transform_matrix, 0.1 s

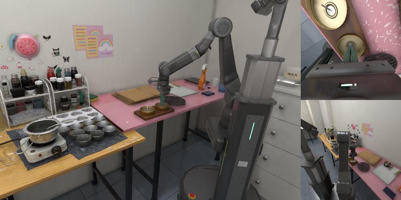R 80 448 837, 0 0 -100, 93 38 0, 2. Base. Camera -1077 441 1292, 93 7 -36, 9 -99 5
matrix: -0.379 0.925 0.002 0.080 0.925 0.379 -0.004 0.448 -0.005 0.000 -1.000 0.837; gripper: 0.002
base: 0.000 0.000 0.000

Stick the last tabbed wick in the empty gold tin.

matrix: -0.379 0.925 0.002 0.079 0.925 0.379 -0.004 0.448 -0.004 0.001 -1.000 0.833; gripper: 0.003
